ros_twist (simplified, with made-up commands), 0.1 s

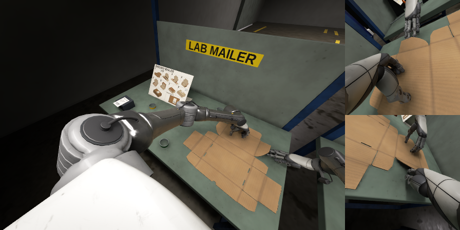R 747 -259 853, -4 -10 -99, 35 93 -11, 38, tips 30 105 101, 28 152 109, 3 167 109, -19 156 105. L 778 42 868, 1 0 -100, -59 81 -1, 65, tips 12 -10 134, 24 -90 135, 6 -94 135, -11 -94 131. Base. Camera 113 54 1567, 51 48 -72, 69 -73 0

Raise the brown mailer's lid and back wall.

right_twist: {linear: {x: 0.007, y: 0.000, z: -0.006}, angular: {x: 0.00, y: 0.00, z: 0.00}}
right_gripper: {position: 0.037}
right_thumb: {thumb_x: 0.000, thumb_y: 0.000, thumb_z: 0.000}
right_index: {index_x: 0.000, index_y: 0.000, index_z: 0.000}
right_middle: {middle_x: 0.004, middle_y: -0.020, middle_z: 0.020}
right_ring: {ring_x: 0.000, ring_y: 0.000, ring_z: 0.000}
left_twist: {linear: {x: -0.055, y: 0.016, z: 0.102}, angular: {x: 0.03, y: 0.01, z: 0.09}}
left_gripper: {position: 0.075}
left_thumb: {thumb_x: -0.005, thumb_y: 0.022, thumb_z: 0.000}
left_index: {index_x: -0.003, index_y: -0.025, index_z: 0.000}
left_middle: {middle_x: -0.001, middle_y: -0.019, middle_z: 0.000}
left_ring: {ring_x: 0.000, ring_y: -0.021, ring_z: 0.000}
cmd_vel: {linear: {x: 0.000, y: 0.000}, angular: {z: 0.00}}
